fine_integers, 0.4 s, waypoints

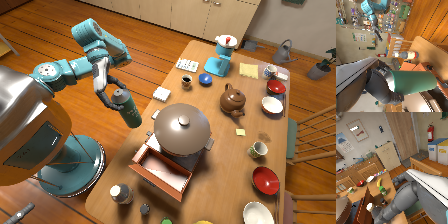R 517 -145 318, 39 79 -47, 84 -52 -18, 96, tips 15 -12 123, 21 106 124, 4 106 125. L 488 254 335, 64 13 -75, -23 97 -2, 59, tips 15 -10 125, 21 -85 125, 4 -83 125. Camera 751 18 780, -19 50 -85, 91 42 5
51730,-14503,31764,-20269,-9934,-10696,9600,1501,-1199,12308,2123,10561,12426,403,10631,12534,48771,25351,33507,-2905,24098,773,5944,1522,-986,12454,2106,-8516,12540,363,-8345,12535

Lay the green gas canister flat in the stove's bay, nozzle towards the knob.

51707,-14514,31781,-20257,-9940,-10701,9600,1500,-1198,12309,2123,10560,12426,403,10630,12534,57979,17086,26981,973,22048,-539,4449,1582,-4288,11774,2035,-6413,12262,400,-7071,12308
